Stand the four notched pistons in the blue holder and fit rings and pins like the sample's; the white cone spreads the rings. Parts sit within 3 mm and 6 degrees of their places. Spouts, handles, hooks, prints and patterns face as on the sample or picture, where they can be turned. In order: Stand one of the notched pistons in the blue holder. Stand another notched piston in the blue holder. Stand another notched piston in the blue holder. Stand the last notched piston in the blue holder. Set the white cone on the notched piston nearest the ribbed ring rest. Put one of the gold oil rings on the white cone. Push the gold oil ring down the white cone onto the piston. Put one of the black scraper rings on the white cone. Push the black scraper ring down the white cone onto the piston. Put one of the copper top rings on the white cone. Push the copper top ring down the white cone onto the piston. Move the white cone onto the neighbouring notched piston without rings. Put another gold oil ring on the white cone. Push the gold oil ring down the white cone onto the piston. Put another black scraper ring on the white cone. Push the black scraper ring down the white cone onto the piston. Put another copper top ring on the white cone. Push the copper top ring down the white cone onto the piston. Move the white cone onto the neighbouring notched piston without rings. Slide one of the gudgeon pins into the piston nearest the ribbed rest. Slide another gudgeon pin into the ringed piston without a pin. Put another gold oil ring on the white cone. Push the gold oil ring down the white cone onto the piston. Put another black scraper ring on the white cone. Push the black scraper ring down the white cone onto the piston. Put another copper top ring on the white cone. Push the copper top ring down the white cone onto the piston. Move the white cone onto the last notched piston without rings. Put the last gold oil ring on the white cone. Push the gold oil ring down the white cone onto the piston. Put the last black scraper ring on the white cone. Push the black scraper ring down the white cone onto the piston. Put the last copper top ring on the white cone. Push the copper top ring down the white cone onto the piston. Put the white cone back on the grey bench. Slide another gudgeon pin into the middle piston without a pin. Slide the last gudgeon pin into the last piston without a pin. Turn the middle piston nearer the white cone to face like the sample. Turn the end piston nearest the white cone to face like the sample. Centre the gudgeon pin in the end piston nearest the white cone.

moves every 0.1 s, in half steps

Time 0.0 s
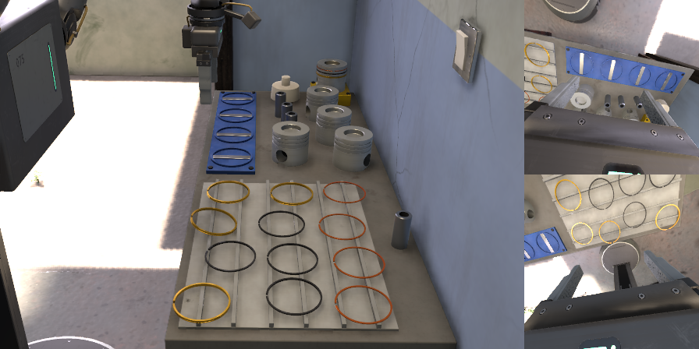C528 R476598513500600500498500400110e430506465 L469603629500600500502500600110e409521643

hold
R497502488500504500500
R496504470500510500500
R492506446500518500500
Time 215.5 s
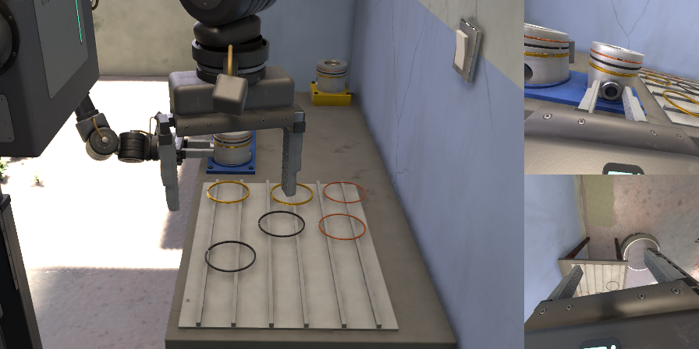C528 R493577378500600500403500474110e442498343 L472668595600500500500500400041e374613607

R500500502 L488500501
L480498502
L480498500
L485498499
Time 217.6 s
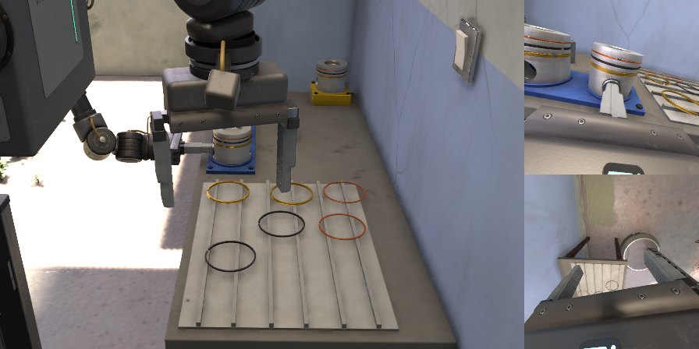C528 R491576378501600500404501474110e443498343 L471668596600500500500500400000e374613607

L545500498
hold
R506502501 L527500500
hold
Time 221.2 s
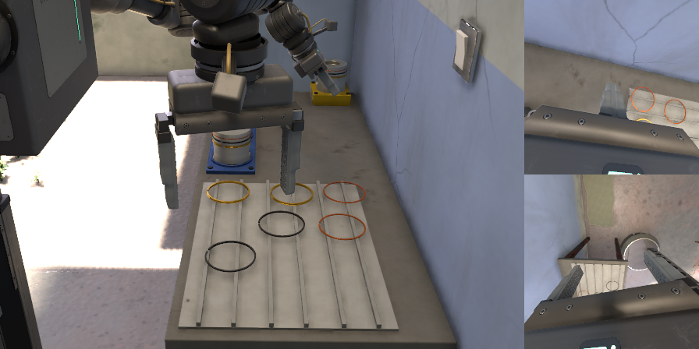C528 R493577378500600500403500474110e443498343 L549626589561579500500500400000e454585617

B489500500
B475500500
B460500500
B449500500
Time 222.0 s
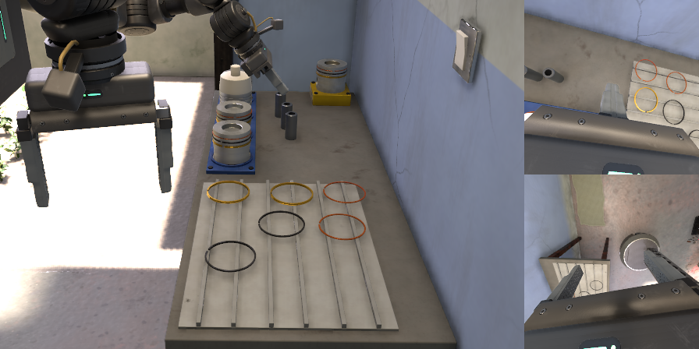C528 R460577378500600500403500474110e408498343 L517625589562579500500500400000e420585617

B458500500
B470500500
B485500500
B496500504
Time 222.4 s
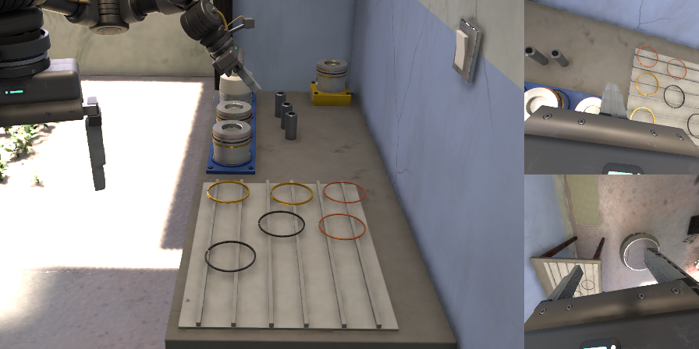C528 R443576378501600500403501474110e394498343 L499625589562579500500500400000e406585617

B501500515
B501500529
R501498504 L497500505 B500500542
B500500553
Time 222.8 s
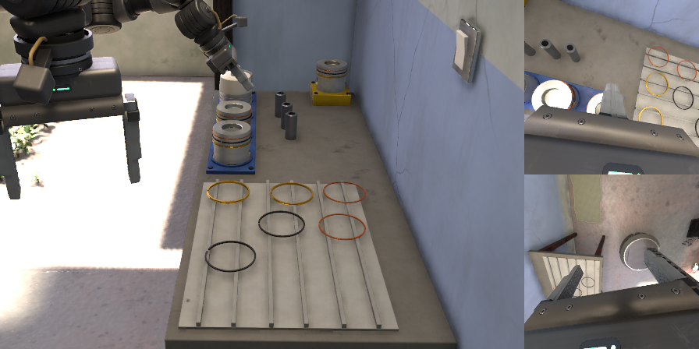C528 R453577386500600500406500467110e405498347 L493626600561579505508500400000e396585622

R495496505 L493498506 B500500563
L498502502 B500500569
R504502501 B500500574
L500500500 B500500576
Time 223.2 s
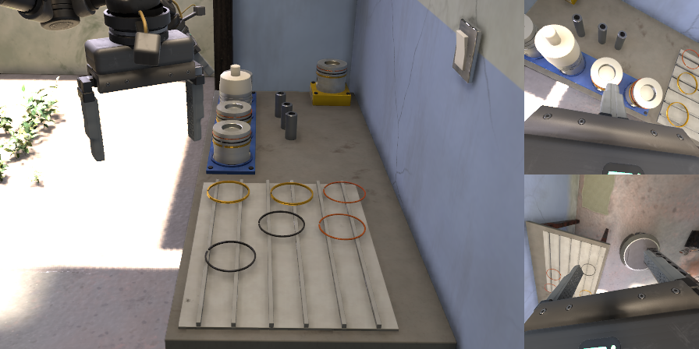C528 R469577411500600500414500449110e430498363 L465626629559579517527500404000e365585630

B500500576
B500500573
B500500567
B500500558
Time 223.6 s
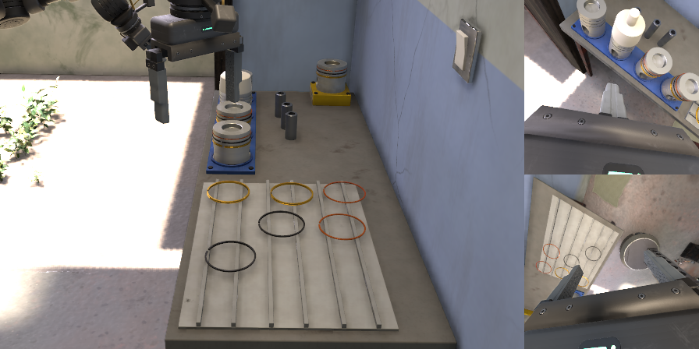C528 R480577440500600500427500431110e453498385 L429626652554579529547500412000e332585632

L503500497 B500500549
R501502496 B500500537
L503498497 B500500524
R499500496 B500500510
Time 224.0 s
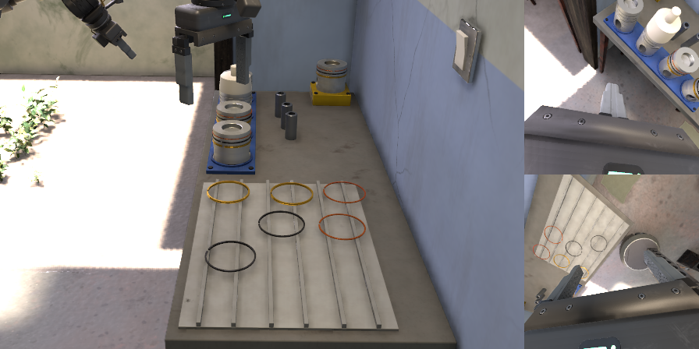C528 R483577456500600500435500424110e463498399 L409626661550579535557500418000e314585630

L503498497 B506500494
R501500496 B518500479
R505502497 L508502498 B531499462
B543498448
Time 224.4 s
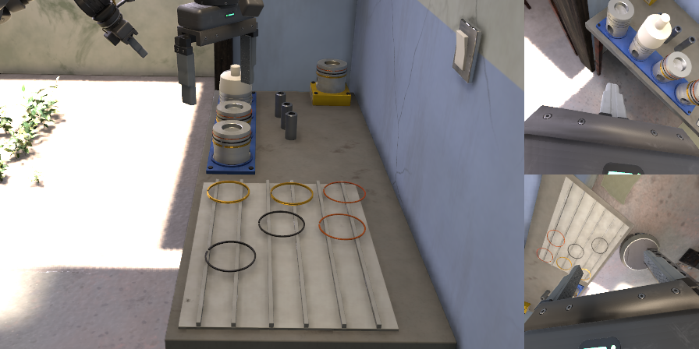C528 R486576452501600500432501427110e464498396 L423625661553578533553500415000e328585635

L515508501 B552497438
R508504498 B558497433
B559496430
B558496430
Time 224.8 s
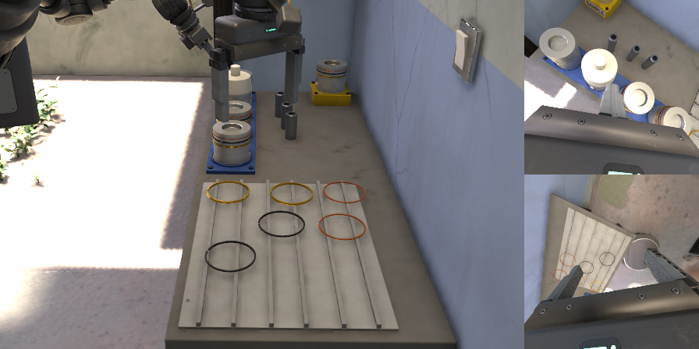C528 R499577438500600500421500439110e466498385 L472626655557579523538500407000e381585646

B553497437
B547497447
R496498501 B536498457
B523499473
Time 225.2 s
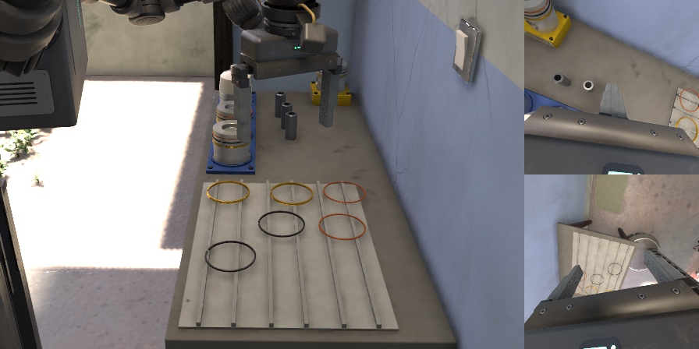C528 R509577419500600500410500456110e466498375 L525626637560579512519500402000e425585647

R490496502 L490494502 B510499490
R489494505 L487492505
R491494504
hold
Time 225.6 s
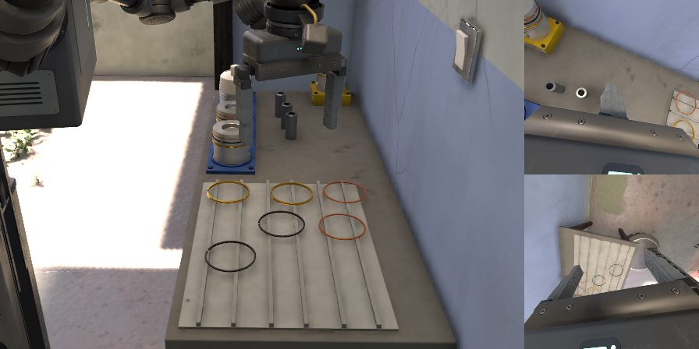C528 R509577418500600500410500457110e466498375 L527625636561579511518500402000e430585647

hold
hold
hold
hold
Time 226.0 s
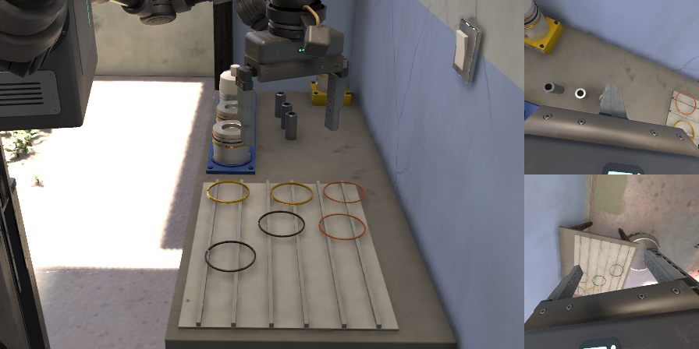C528 R510577418500600500409500458110e466498375 L529626635560579511517500402000e430585647

hold
hold
hold
L502510498502508508540 B500500500
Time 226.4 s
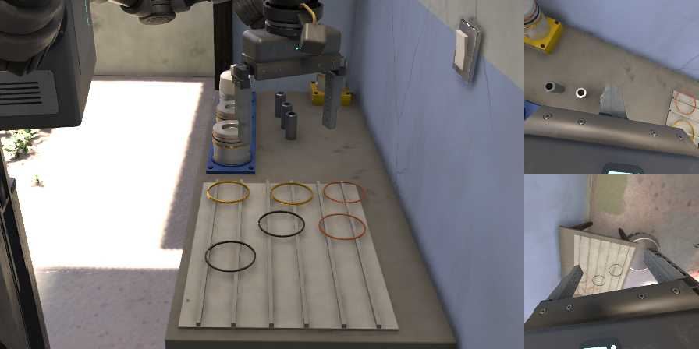C528 R509577418500600500409500458110e466498375 L528626635560579511517500402000e430585647

L497518497504518518540e522482497
L496522499505522521540e532470497
L496526501506524525540e536466496
L496528499504526526540e541466491
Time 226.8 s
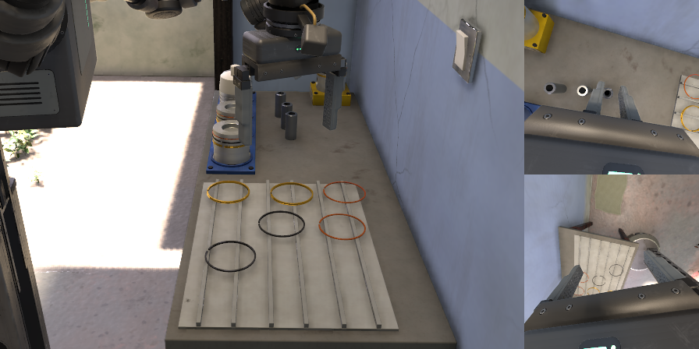C528 R509577418500600500409500458110e466498375 L528630635551586506505504400026e436580646

L495526497504528528526e544466486
L496524499506528527500e547468482
L494524499506526525500e549464481
L494524499506526525500e550464477
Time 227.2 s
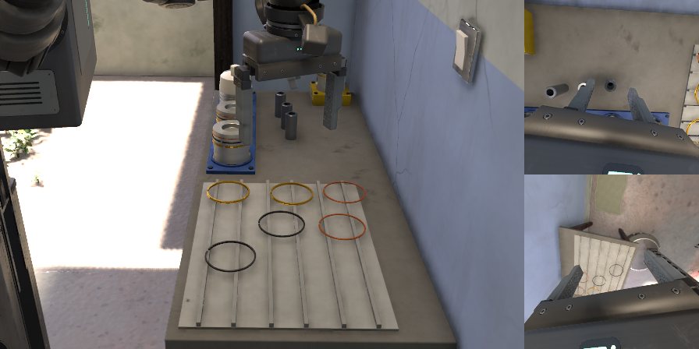C528 R509577418500600500409500458110e466498375 L527636635532595499481506402059e446573643

L494524501506526525500e555468470
L494524501506526527500e557470461
L494526499506526527500e561476452
L496534499504526526500e565480443
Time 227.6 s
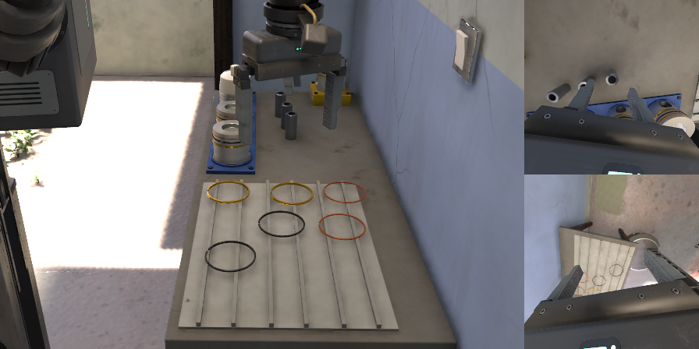C528 R509577418500600500409500458110e466498375 L525642635512599499461504408059e458566635

L496542501503524524500e564484435
L497540503505516515500e547496451
L498534502504508507500e524504468
L498522502
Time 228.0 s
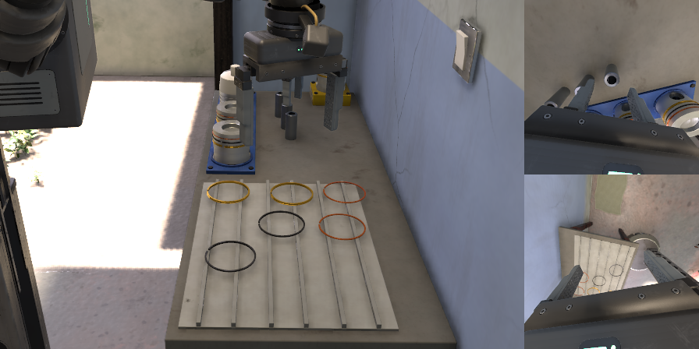C528 R509577418500600500409500458110e466498375 L525650635500600500450500414059e468565625

hold
hold
hold
L500516498500500500492
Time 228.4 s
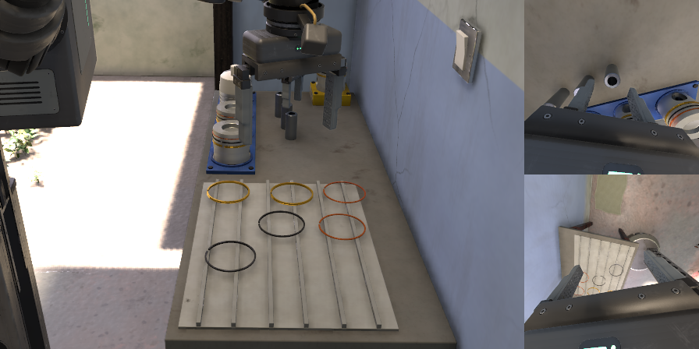C528 R509577418500600500409500458110e466498375 L525651635500600500450500414059e468565625

L500534498
L500546498
L500548500
L500542500
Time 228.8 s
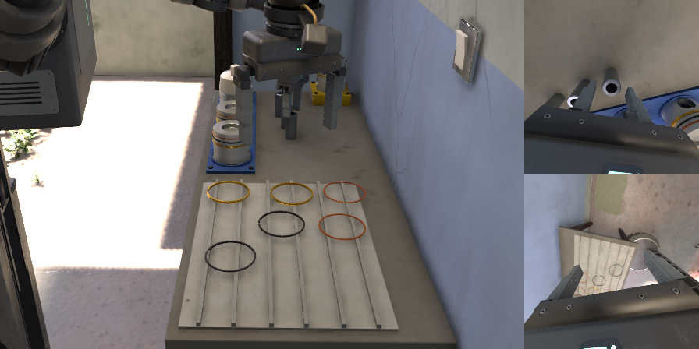C528 R509577418500600500409500458110e466498375 L525659635500600500450500414051e470570621

L500532500
L500516500
L500506500
hold
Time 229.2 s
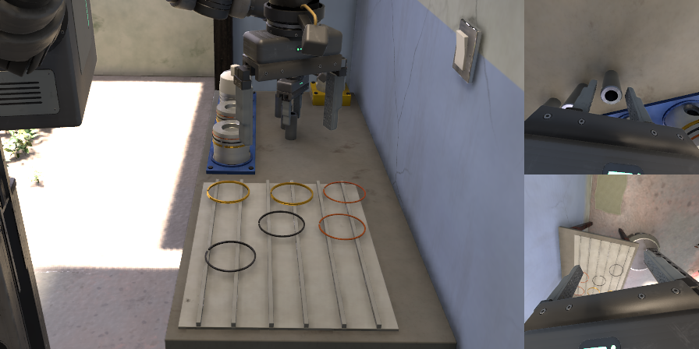C528 R509577418500600500409500458110e466498375 L525664635500600500450500414051e471573618

L500500500500498500466
L500500500
L500500500500500500500
hold
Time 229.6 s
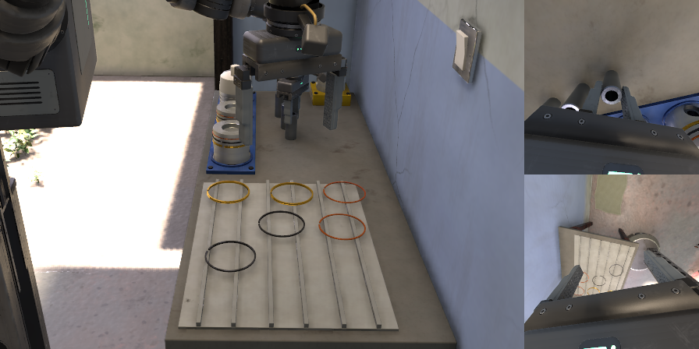C528 R509577418500600500409500458110e466498375 L525664635500600500450500413033e471573618

hold
hold
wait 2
L500478500
L500452500500500498500e482464541
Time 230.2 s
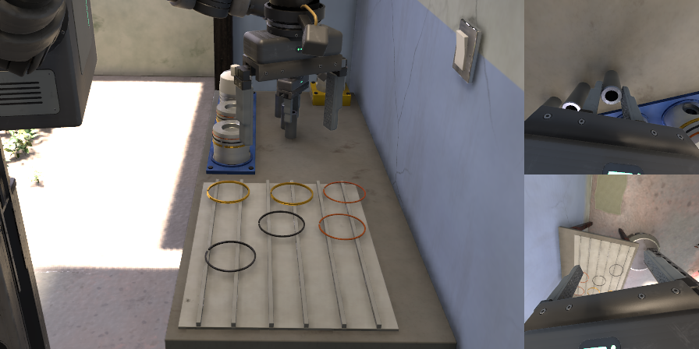C528 R509577418500600500409500458110e466498375 L525661635500600500450500413033e471572619

L502418500497498495500e472442559
L498396498496496493500
L493384497494496489500
L483392496493496485500
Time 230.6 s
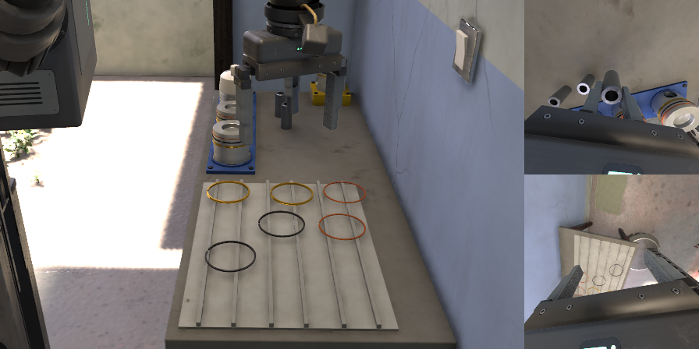C528 R509577418500600500409500458110e466498375 L524640635507600497452501412033e463560632

L465416497491494477500
L446444497490492472500
L430472499488490466500
L422490499488490464500
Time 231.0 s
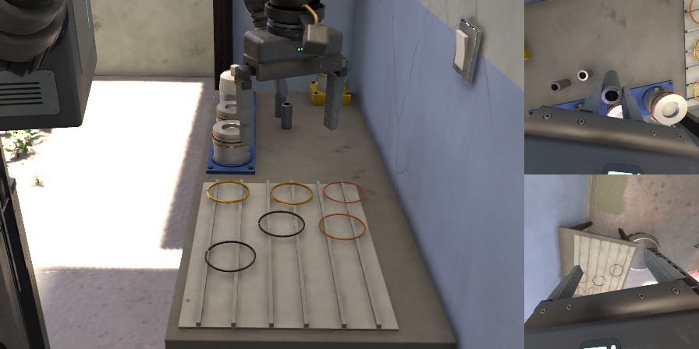C528 R509577418500600500409500458110e466498375 L512631634529595492458505409033e438558650

L421502497488490464500
L423504494488490464500
L423506494488490462500
L425504494488490464500
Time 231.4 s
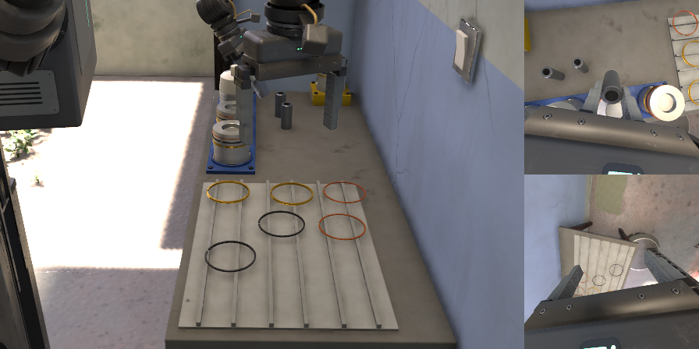C528 R509577418500600500409500458110e466498375 L496632633554584488467508406033e406559660

L423504496488490464500
L424504498490490461500
L424504500490490461500
L424502500490490463500
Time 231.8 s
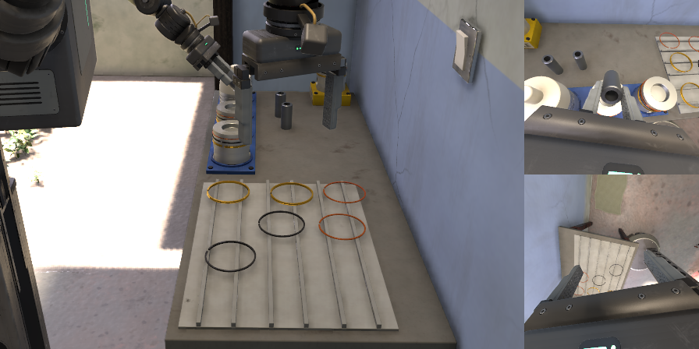C528 R509577418500600500409500458110e466498375 L480633632575565487476508403033e382551660

L422504501490490463500
L422504501490490463500
L421504503490490461500
L421502503490488461500
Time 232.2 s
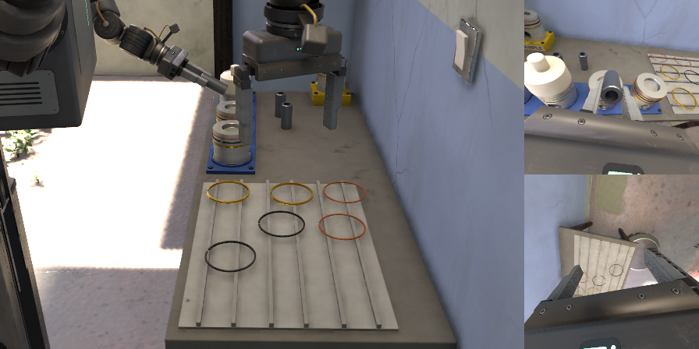C528 R509577418500600500409500458110e466498375 L463634631590542489485506401033e377550659

L423508503490488461500
L427514502492490463500
L449516499494492471500
L473518498496494480500e506570489
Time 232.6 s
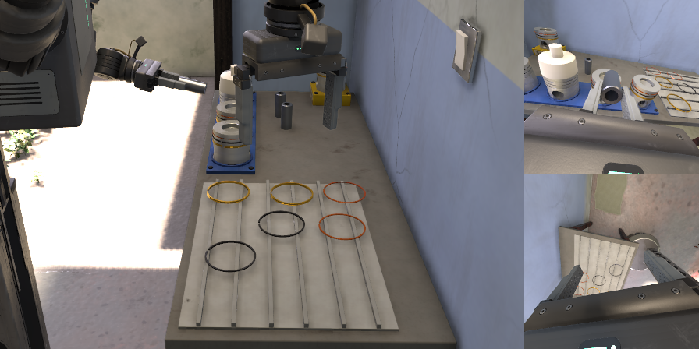C528 R509577418500600500409500458110e466498375 L450636632598520494493503400033e382565659

L487518497497496486500e487554487
L487518497498498490500e472542486
L487516499498498490500e468538484
L486518501497496488500e466536483
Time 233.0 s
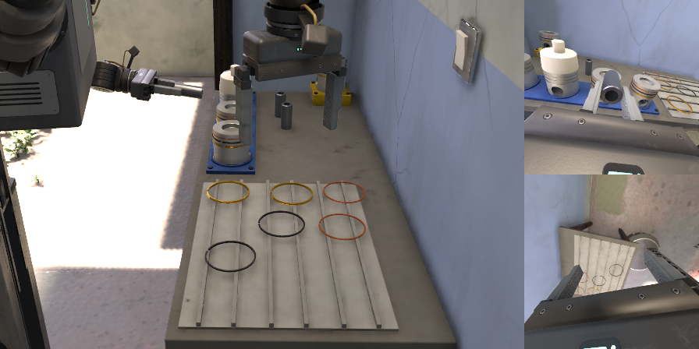C528 R509577418500600500409500458110e466498375 L447640631599513495495502400033e377575656

L486518501497496488500e467540481
L492530500497496488500e468552474
L504564499497496486500e464586455
L518590498497496484500e461612433
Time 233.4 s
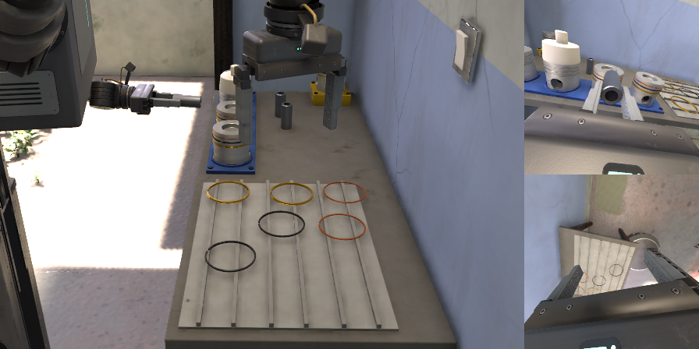C528 R509577418500600500409500458110e466498375 L446648631600505497497501400033e370587649

L529598500499496488500e466614421
L531588501501496494500e477596425
L525564501e488568443
L516538499500498498500e494542462
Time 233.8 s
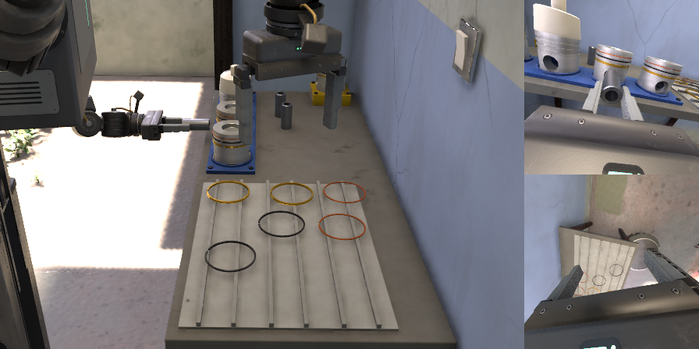C528 R509577418500600500409500458110e466498375 L452667632600499500500500400033e365608634

L508514498e498518482
L502502500
hold
hold
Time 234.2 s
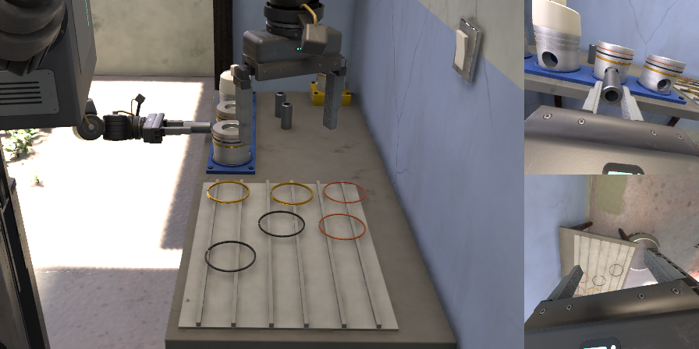C528 R509577418500600500409500458110e466498375 L453669632600498500500500400033e365610632

L502496500500500502500
L504494501501500504500
L511494502501502504500
L516496500
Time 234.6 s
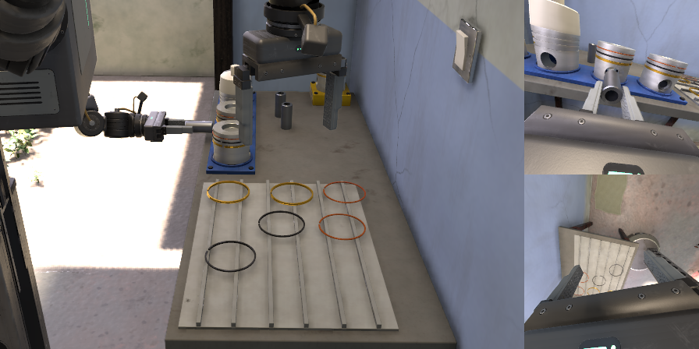C528 R509577418500600500409500458110e466498375 L455668632600501499499501400033e365608634

L520498500
L520498500
L520496500
L520498498
